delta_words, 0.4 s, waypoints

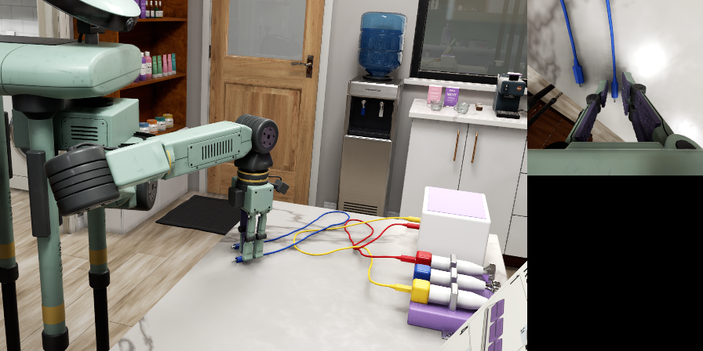R -5 486 1077, -1 100 1, 53 1 -85, 22. Base. Camera 1375, 2 29 96, 100 -5 0

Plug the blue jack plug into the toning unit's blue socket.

R down 10 tipaway 0
